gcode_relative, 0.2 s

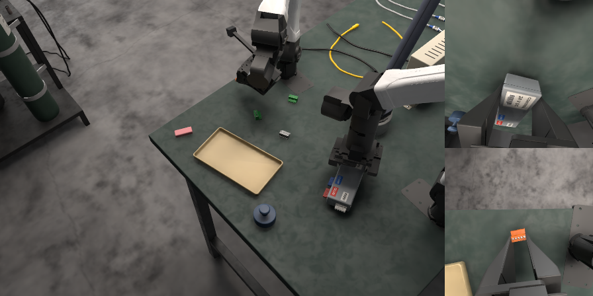R 214 -312 59, 10 -37 -92, -95 -31 2, 25. L 144 90 24, 21 17 -96, -58 81 2, 57. Camera 644 444 873, -24 -55 -80, -85 52 -10

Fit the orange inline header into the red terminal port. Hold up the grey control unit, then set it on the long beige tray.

T1 G91 G1 X4.3 Y7.0 Z24.4 A-0.9 B1.8 C-10.4 S15.2
T2 G91 G1 X0.7 Y-2.6 Z16.5 A-0.3 B0.0 C0.0 S47.0
